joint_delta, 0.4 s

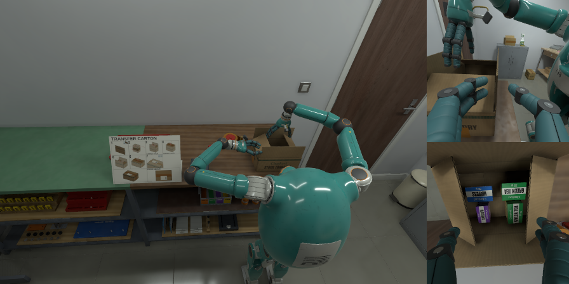R joints 105 40 -73 81 97 -92 -24, 514 -48 223, 10 1 -99, 4 100 1, 126, tips 0 -75 145, 12 74 147, -12 74 146. L joints 43 72 -37 110 151 -51 12, 400 113 214, -3 -98 -21, -100 3 1, 34, tips 0 26 146, 12 -25 146, -12 -25 146. Torso joints 483. Base. Camera -572 515 1135, 75 -9 -66, -9 -100 4

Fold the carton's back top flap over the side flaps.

R445474470482459553488500t500500500i500500500m500500500 L491442524511419514567501t500501500i500500500m500500500 B500500500
